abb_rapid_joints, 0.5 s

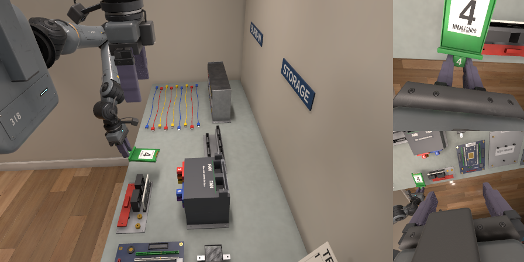R joints 167 13 -135 114 -39 60 -172, 381 -88 597, 0 0 -100, 0 -100 0, 94. L joints 53 75 -114 140 -33 -56 -62, 193 266 130, 20 -3 -98, -12 -99 0, 23. Torso joints 686. Base. Camera 499 -557 806, -1 82 -58, 100 -2 -4
T_ROB_R: MoveAbsJ [166.9,13.5,-135.2,114.5,-39.4,59.6,-172.0], vmax, fine, tool0;
T_ROB_R: g_MoveTo 94.0;
T_ROB_L: MoveAbsJ [53.0,74.6,-114.1,140.0,-32.7,-55.9,-61.9], vmax, fine, tool0;
T_ROB_L: g_MoveTo 22.8;
Set_torso [685.9];
Set_base [0.0,0.0,0.0];

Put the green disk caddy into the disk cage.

T_ROB_R: MoveAbsJ [166.9,13.5,-135.2,114.4,-39.4,59.5,-172.0], vmax, fine, tool0;
T_ROB_L: MoveAbsJ [59.4,37.7,-110.0,136.3,-82.2,-56.2,6.1], vmax, fine, tool0;
T_ROB_L: g_MoveTo 13.8;
Set_base [0.1,0.0,0.0];
